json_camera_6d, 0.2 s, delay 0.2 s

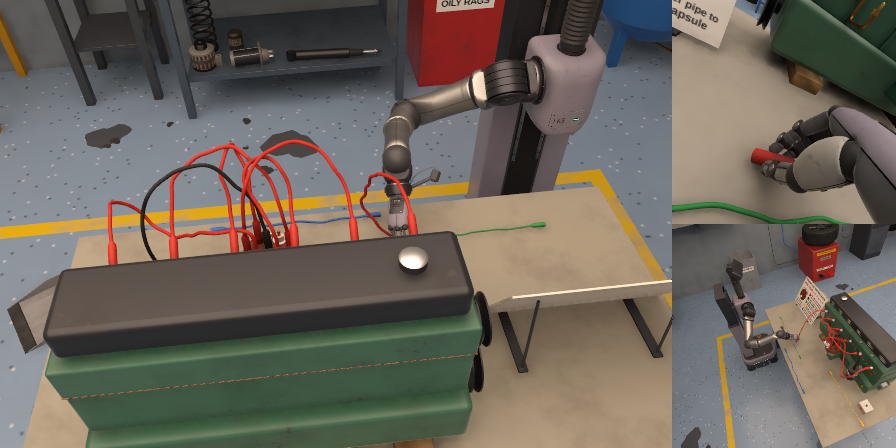R 177 46 1437, 31 80 52, -32 60 -73, 8, tips 13 34 104, 18 54 106, 2 54 106, -9 32 49. Base. Camera 1102, -4 -69 -72
{"arm": {"position": [0.177, 0.046, 1.437], "rotation": [0.894, -0.060, -0.445, -0.325, 0.599, -0.732], "gripper": 0.008, "thumb": [0.013, 0.034, 0.104], "index": [0.018, 0.054, 0.106], "middle": [0.002, 0.054, 0.106], "ring": [-0.009, 0.032, 0.049]}, "base": [0.000, 0.000, 0.000]}

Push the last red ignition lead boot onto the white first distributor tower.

{"arm": {"position": [0.194, 0.006, 1.383], "rotation": [0.967, -0.091, -0.237, -0.156, 0.523, -0.838], "gripper": 0.000, "thumb": [0.012, 0.050, 0.097], "index": [0.017, 0.045, 0.104], "middle": [0.003, 0.044, 0.101], "ring": [-0.009, 0.032, 0.049]}, "base": [0.000, 0.000, 0.000]}
